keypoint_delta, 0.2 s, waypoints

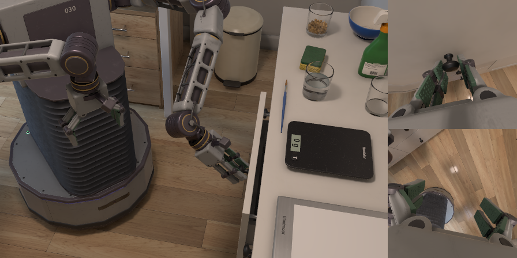R -245 849 832, 0 100 0, -83 0 -55, 112. L 131 1085 892, 70 70 -14, -20 0 -98, 33. Camera 1739, 0 71 70, 100 0 0

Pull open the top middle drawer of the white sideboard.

R500500500500500500500500500 L452499509506501533493501468
